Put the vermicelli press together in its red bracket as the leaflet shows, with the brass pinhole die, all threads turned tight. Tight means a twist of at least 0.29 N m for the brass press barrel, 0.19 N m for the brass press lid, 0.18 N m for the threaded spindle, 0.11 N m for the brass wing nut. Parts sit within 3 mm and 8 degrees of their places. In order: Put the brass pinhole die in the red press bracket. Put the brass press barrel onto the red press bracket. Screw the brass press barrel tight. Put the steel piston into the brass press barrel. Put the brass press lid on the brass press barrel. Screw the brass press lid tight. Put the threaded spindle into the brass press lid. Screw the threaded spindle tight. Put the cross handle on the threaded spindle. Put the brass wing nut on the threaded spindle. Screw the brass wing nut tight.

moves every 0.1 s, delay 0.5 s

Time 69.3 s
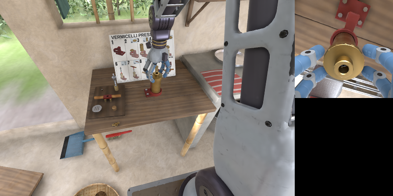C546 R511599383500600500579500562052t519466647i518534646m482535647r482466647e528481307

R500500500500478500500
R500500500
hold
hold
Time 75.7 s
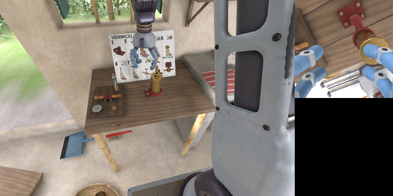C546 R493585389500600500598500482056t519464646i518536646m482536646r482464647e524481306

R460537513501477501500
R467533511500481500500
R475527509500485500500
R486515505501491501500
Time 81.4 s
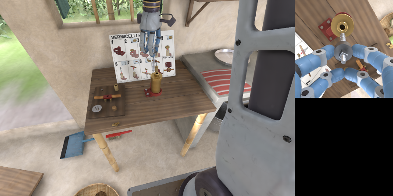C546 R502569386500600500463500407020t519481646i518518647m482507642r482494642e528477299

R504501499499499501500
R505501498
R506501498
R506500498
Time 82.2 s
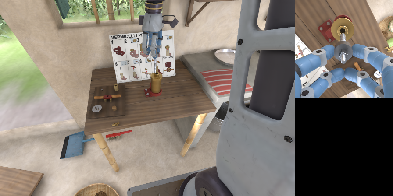C546 R504570385499600499465499406020t519481646i518518647m482507642r482494642e529477298

R500499500
hold
hold
hold
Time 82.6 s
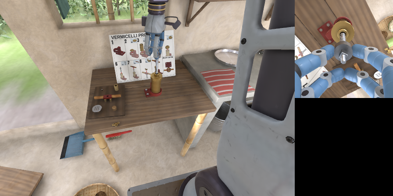C546 R506571384498600499465498406020t519481646i518518647m482507642r482494642e530477298

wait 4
R500497500
R500496500
R500494500
R500500500
hold
hold
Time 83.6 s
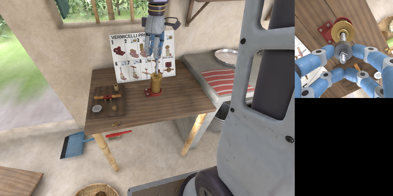C546 R506571384498600499465498406020t519481646i518518647m482507642r482494642e530477298

hold
hold
hold
R501501501500514499500t500516494i500477490m500491496r500509496
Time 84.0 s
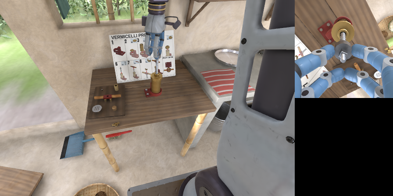C546 R506571385498600499465498406020t519481646i518518647m482507642r482494642e530477298

R502502503501529498500t500518493i500474487m500488494r500512494
R504502505500541499500t500519493i500473487m500487494r500513494
R505502505500550500500
R507502504500554500500t500518493i500474488r500512494
R508501503500555500500i500475489m500489495r500511495
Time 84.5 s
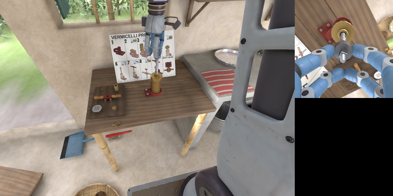C546 R506571385499600499462498407020t519481646i518518647m482507642r482494642e530477298

R509501501500555501500
R509502499500555501500t500516494i500477490m500491496r500509496
R509502497500555501500
R508502496499555500500i500478490m500492496r500508496
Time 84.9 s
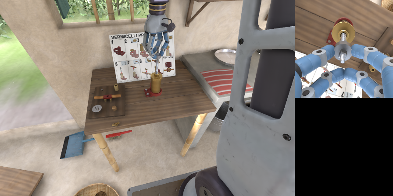C546 R508571387501600500414501450019t519481647i518517646m482506642r482495642e529477299

R507502494499555500500t500515495i500478491
R506502493500555500500t500514495i500479491m500493497r500507497
R505502492500555501500
R503502491500555501500t500513495m500494497r500506497
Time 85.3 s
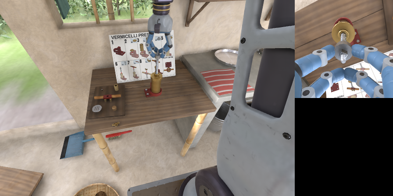C546 R511571387500600500404500529020t518482646i518517647m482506642r482495642e531477299

R501502491500555500500i500480492
R499501491500554500500t501512496m500495498r500505498
R498502491500554500500
R496502492499555500500
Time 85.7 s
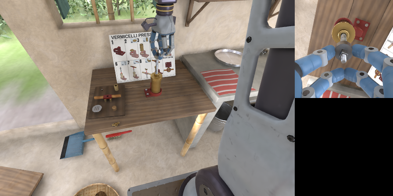C546 R514571385501600500457500590020t518482647i518518647m482506643r482494643e532477298

R494501493499555500500
R493502494500555500500
R493502495500555500500t500512496i500481493m500496498r500504498
R492502497500554501500t500511496
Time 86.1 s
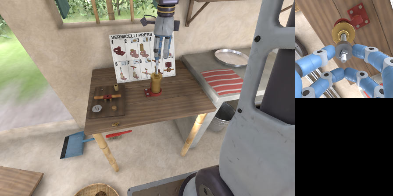C546 R514571381500600500536500593020t518482647i518518647m482506643r482494643e532475294

R492502499500554501500i500482493
R492501501499555500500
R492502503499555500500
R493502504500553500500
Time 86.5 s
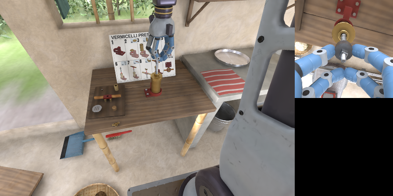C546 R512571379501600500593499536020t519482647i518518647m482506643r482494643e532475292

R494501504500547501500
R496501504500539501500
R498501502499523500500
hold
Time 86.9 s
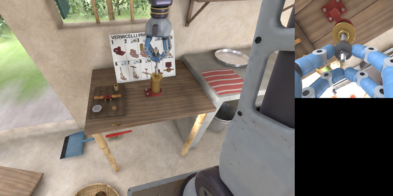C546 R508571379501600500590499456020t519482647i518518647m482507643r482494643e531475293

Rt500513496i500482493m500495498r500505498
hold
R500502500t500510497i500486495m500496498r500504498
R500503500t500503499i500495499m500499500r500501500
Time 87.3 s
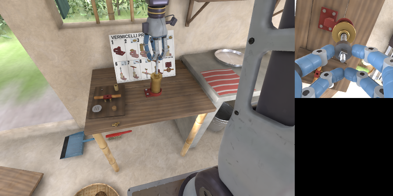C546 R506572381500600500546500411020t519481647i518518646m482507643r482494643e530476294

R500504499500497500500t500499500i500501500m500501500r500499500
R501504497500486500500
R503502496500473500500t500499500i500501500m500501500r500499500
R505500496500460500500i500501500m500501500r500499500
R506500496500450500500t500498500i500503500m500503500r500497500
R507500496500446500500t500496499i500503500m500504500r500496500
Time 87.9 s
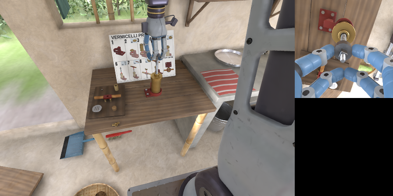C546 R506572381501600500544499410021t519481647i518518647m482507643r482494643e530476295

R508499497500446500500t500497499
R508500499500446500500t500500499i500501500m500508502r500492502
R508500501500446500500t500502500m500509503r500491503
R508500503500446499500m500508503r500491503
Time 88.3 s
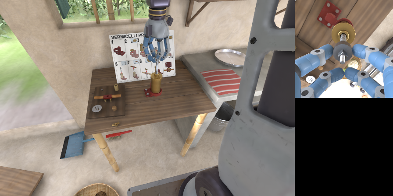C546 R508573379501600500580499440025t519479647i518520647m482508643r482492643e530475294

R507500505500446499500m500505502r500494502
R505500506500446500500m500503501
R505500506500446500500
R504500507500446500500r500499500
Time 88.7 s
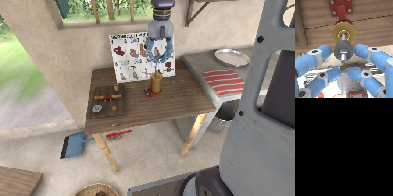C546 R511573378500600500599500517030t519476646i518522647m482514644r482486644e532475292

R502500508500446500500m500501500r500499500
R500500508500446500500
R498500508501446499500
R497500508501446499500
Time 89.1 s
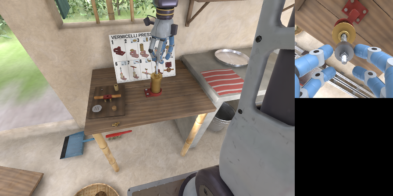C546 R514572380500600500555500583028t519478647i518522647m482521646r482479646e532475294

R495500507500446500500
R494500506500446500500
R493500504500446500500
R493500503500446499500
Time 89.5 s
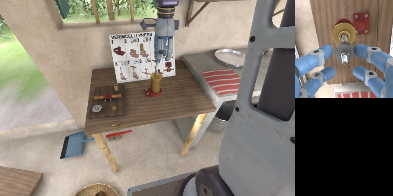C546 R515573384500600499477501597028t519478647i518522647m482522647r482478647e532476296

R492500502500446499500
R492500499500446500500
R492500497500446500500
R492500496500446500500
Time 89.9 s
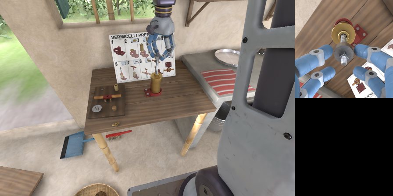C546 R512572386500600500413500550028t519478647i518522647m482522647r482478647e531477299

R493500495500446500500
R495500494500446500500
R496500493501447500500
R498500494500453500500
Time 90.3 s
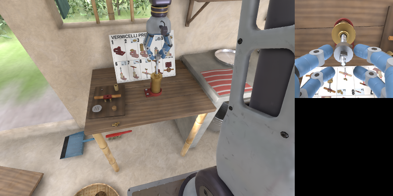C546 R509573387500600499404500471028t519478647i518522647m482522647r482478647e530478300

R499500494500462500500
R499500497500478500500
hold
R500500500
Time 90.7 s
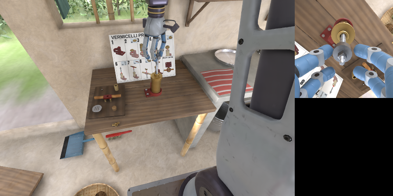C546 R506573385500600500456500410028t519478647i518522647m482522647r482478647e529477299

hold
Rt499502500i500498500m500498500r500502500
R501500501500503500500t499505500i500495500m500495500r500505500
R501500502501508500500i500495500
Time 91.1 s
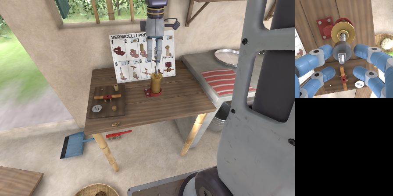C546 R506573383500600499500499400028t519478647i518522647m482522647r482478647e529477297

R501500504501520500500t500499500i500495500m500495500r500505500
R501500505500532500500t500507497i500490496m500491497r500509497
R503500506499544501500t500517493i500477489m500479490r500521490
R504500507500553501500t500524489i500467482m500471484r500529484
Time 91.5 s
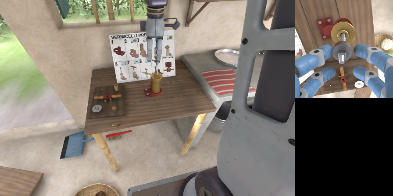C546 R506572383500600499499499400027t519478647i518521647m482521647r482479647e529476297

R505500507500557500500t501522490i500469484m500479488r500521488
R507500506500557500500m500483491r500517491
R508499504500557501500t500521491i500470485m500484492r500516492
R509499502500558501500t500520492i500471486m500485493r500515493
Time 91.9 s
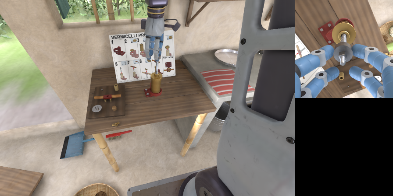C546 R506573384500600500463500407021t518480646i518518647m482513645r482487645e529477298

R509499500500558501500t500519492
R509500499499557500500t500518493i500472487m500486493r500514493
R508500497499557500500t500517493i500474488m500488494r500512494
R508500495500557501500t500516494i500475489m500489495r500511495
